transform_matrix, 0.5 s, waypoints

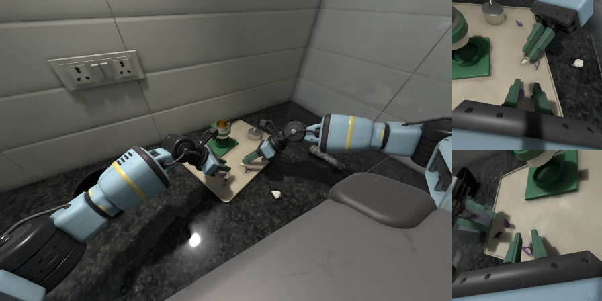R 501 -301 47, 36 62 -69, 58 -73 -35, 21. L 498 -203 66, 0 -68 -74, -100 1 0, 26. Base. Head -27 45. Camera 168 -37 513, 63 -32 -71, -46 -89 0
right matrix: 0.728 0.581 0.364 0.501 0.273 -0.733 0.622 -0.301 0.629 -0.354 -0.693 0.047; gripper: 0.021
left matrix: -0.008 -1.000 -0.003 0.498 -0.735 0.008 -0.678 -0.203 0.678 -0.003 -0.735 0.066; gripper: 0.026
base: 0.000 0.000 0.000
head: -0.473 0.785

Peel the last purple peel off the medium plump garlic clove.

right matrix: 0.444 0.726 0.526 0.504 0.454 -0.688 0.566 -0.295 0.772 -0.012 -0.635 0.038; gripper: 0.027
left matrix: -0.008 -1.000 -0.003 0.498 -0.736 0.008 -0.677 -0.203 0.677 -0.003 -0.736 0.066
